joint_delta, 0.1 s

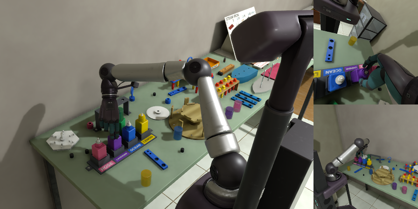R joints 29 57 59 69 -14 94 -116, 533 66 110, 0 0 -100, -76 65 0, 37, tips 15 21 124, 24 73 126, 6 73 125, -10 40 66, -21 39 60. Torso joints 606. Base. Camera -188 667 880, 53 -63 -56, -74 -67 5

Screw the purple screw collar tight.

R502498500504504495506490t500505500i500493500m500495500r500500499l500500500
